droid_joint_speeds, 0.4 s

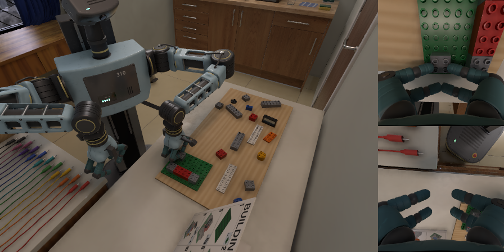R joints 125 43 -114 121 -68 79 130, 385 -133 877, 0 0 -100, -50 86 0, 32, tips 19 -24 109, 19 24 109, -19 24 109, -19 -24 109. L joints 98 40 -102 118 -88 82 14, 393 109 786, 0 1 -100, 45 -89 -1, 20, tips 19 17 109, 19 -19 109, -19 -6 105, -19 7 105. Torso joints 541. Base. Camera 870 -124 1451, -61 38 -69, 54 84 -2

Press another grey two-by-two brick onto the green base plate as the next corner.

[0.00, 0.00, 0.00, 0.00, 0.00, 0.00, 0.00, 0.71, 0.000, 0.000, 0.000, 0.000, 0.000, 0.000, 0.000, 0.000, 0.000, 0.000, 0.000, 0.000, 0.02, 0.01, 0.02, 0.01, 0.03, 0.02, 0.00, 0.71, 0.000, 0.015, 0.000, 0.000, -0.014, 0.002, 0.000, -0.040, 0.008, 0.000, 0.039, 0.010, 0.000, 0.000, 0.000, 0.000]
